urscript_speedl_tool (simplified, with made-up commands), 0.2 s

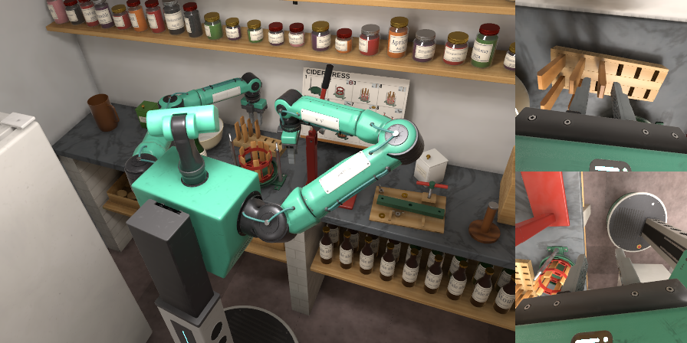R 12 981 1142, 0 100 -1, -21 -1 -98, 42. L -139 1214 1678, 0 100 1, 87 0 -49, 31. Base. Camera 1341, -7 67 74, 99 11 0

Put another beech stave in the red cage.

right: speedl(in_tool([0.000, 0.000, 0.000, 0.00, 0.00, 0.00]), a=5)
right: rq_move(159)
left: speedl(in_tool([0.000, 0.000, 0.000, 0.00, 0.00, 0.00]), a=5)
left: rq_move(245)
set_base([0.000, 0.000, 0.00])
